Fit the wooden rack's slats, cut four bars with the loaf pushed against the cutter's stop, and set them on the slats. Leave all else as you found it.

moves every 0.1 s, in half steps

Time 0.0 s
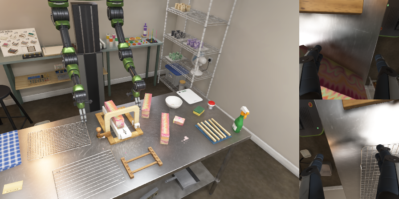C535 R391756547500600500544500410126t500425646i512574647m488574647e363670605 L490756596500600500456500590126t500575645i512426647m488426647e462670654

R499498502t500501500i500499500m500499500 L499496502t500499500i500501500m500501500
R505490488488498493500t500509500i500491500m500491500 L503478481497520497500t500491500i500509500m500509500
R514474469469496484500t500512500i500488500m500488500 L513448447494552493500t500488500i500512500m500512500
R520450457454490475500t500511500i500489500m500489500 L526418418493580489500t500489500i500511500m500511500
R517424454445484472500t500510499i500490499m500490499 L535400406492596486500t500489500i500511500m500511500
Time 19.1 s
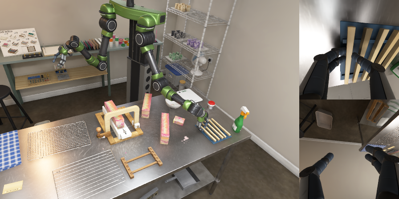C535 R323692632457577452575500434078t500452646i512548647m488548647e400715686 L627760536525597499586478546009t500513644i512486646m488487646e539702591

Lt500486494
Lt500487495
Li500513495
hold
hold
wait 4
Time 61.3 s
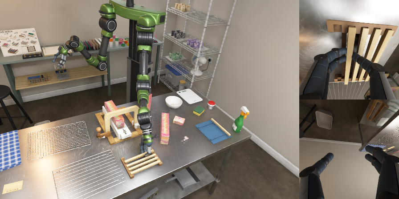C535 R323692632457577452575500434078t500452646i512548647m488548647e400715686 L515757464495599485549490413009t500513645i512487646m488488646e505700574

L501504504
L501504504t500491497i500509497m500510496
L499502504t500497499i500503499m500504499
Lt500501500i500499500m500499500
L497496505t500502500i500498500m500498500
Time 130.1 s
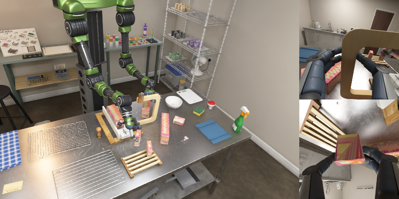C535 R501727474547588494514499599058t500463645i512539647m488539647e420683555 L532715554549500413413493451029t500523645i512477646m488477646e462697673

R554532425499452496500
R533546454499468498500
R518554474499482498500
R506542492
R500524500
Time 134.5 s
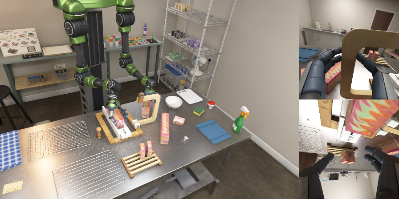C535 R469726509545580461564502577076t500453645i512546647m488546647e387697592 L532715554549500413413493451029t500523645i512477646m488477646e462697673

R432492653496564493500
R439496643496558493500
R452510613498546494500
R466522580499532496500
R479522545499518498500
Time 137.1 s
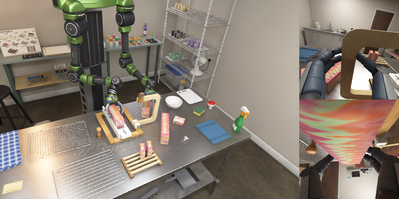C535 R458738534531577445587500549067t500458645i512542647m488542647e372696597 L532715554549500413413493451029t500523645i512477646m488477646e462697673

R499514502t500507500i500495500m500495500
R499504502t500499500i500499500m500499500
Rt500504500i500496500m500496500
Rt500501500i500495500m500495500
Rt500501500
Ri500499500m500499500
Rt500506499i500497499m500497499
Rt500512498i500493499m500493499
Rt500515498i500490499m500490499
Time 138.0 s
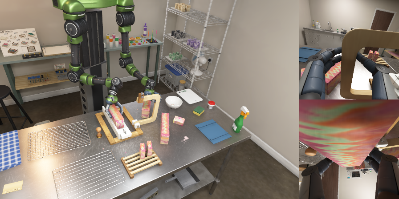C535 R458739534531577445587500549058t500463645i512538646m488538647e372696597 L532715554549500413413493451029t500523645i512477646m488477646e462697673

Ri500490499m500490499
Rt500514498i500489499m500488499
hold
Ri500488499
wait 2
R502494499
R505490496
R507490488
R509492479500500500500
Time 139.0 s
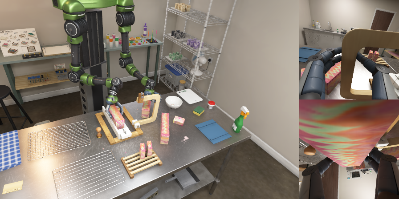C535 R458739533531578445587500549058t500463645i512538647m488538647e373696596 L532715554549500413413493451029t500523645i512477646m488477646e462697673

R510492477
R510492477
R509492479
R506494484
R503498489
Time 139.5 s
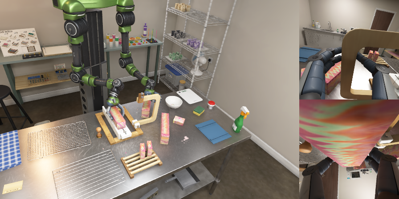C535 R461739528531578446587500550058t500463645i512538647m488538647e377697596 L532715554549500413413493451029t500523645i512477646m488477646e462697673

R502498493
R499498498
R499498498
hold
hold
R500498500t500506499i500494499m500494499 L472472489510500485500
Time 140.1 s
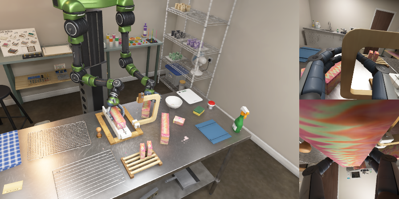C535 R461739528531578446587500550058t500463645i512538647m488538647e378697596 L532715554549500413413493451029t500523645i512477646m488477646e462697673

R500494500t500501500i500500501m500500501 L447448473518500468500
R498468501t500499500i500502500m500502500 L423434459525500456500
R491438496t500498500i500503500m500503500 L411434454528500451500
R472422489t500497500i500504500m500504500 L404440451530500448500
R448422477502500501500t500491500i500508500m500507500 L401448448530500448500
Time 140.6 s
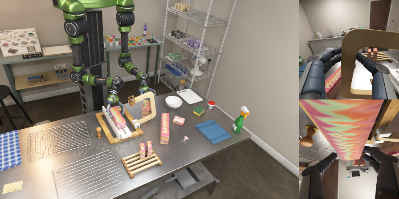C535 R460731527532578445587500550064t500461645i512543647m488541647e378697596 L519704547549501413416525452029t500523645i512476646m488476646e459697676

R416434458503500503500i500506499m500505499 L399458447528500449500
R389446443505500503500i500503499 L396468443528500449500
R368456432505500503500 L394478444528500449500
R355460425505502503500i500499500 L394488444528500449500
R350462422505502505500 L406496451527500453500
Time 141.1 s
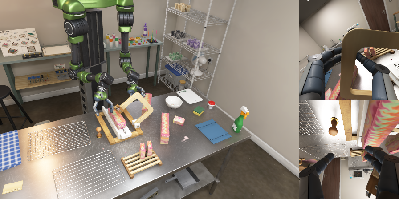C535 R439720515530580449587499550076t500453645i512547647m488546646e371695605 L498697535550500413432562461029t500523645i512476646m488476646e460697673

R348462421 L418502458523500461500
R346464422504500505500 L430506465520500466500
R349466425504500505500 L435510468518500468500
R363482431 L435514468518500468500
R385498442503502503500 L435518468518500468500
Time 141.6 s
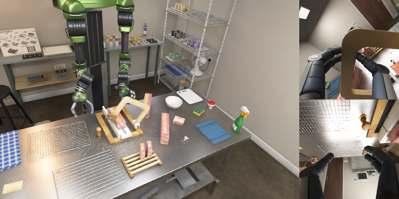C535 R409714499528583452587499550076t500453645i512547647m488546646e379695611 L483699526550500413450582472029t500523645i512476646m488476646e459697665

R422508463 L435522466518500468500
L433526466518500468500
L433532466518500468500
L435534468518502468500
L438538469520502468500
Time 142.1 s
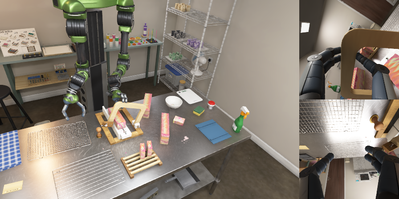C535 R400715495527584453587500549076t500453645i512547647m488546646e383695610 L471704520550500414470594482029t500522645i512476646m488476646e457695657

L438542469520502468500
L440546471520500468500
L443548472520500468500
L445552473518500468500
L450552476519502470500
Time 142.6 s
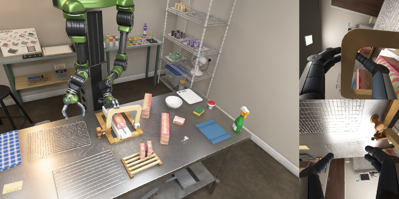C535 R399715494527584452587500549076t500453645i512547647m488546646e383695610 L462712514550500414490599494029t500522645i512476646m488476646e452692647

L462538483515502477500
L482518495508502490500
L521474515492500515500
L556438537479502539500
R499496504 L587416553469500554500
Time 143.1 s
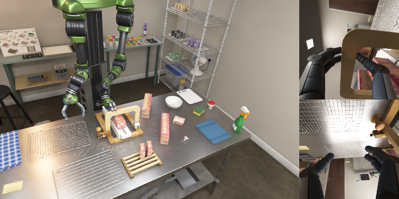C535 R399715494527584453587500549076t500453645i512547647m488546646e383696610 L459714513550500413493600496029t500523645i512476646m488476646e452692646

R508498508 L605414565465500561500
R552504517501500502500 L614424571463500562500
R601514529502500501500 L619438573461500564500
R639520537503500503500 L624454576461500564500
R655522543505500503500 L627468578461500564500
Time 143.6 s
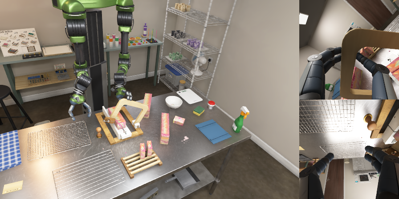C535 R412717497526585453587500549076t500453645i512547647m488546646e380696608 L482699525549501413451583473029t500523645i512476646m488476646e459696664

R659520544 L629484579463498564500
R661520545504500501500 L631500578463498564500
R660522546504498501500 L631516578463498564500
R660522546504498501500 L629532579463498564500
R660522546504498501500 L624548576461498564500
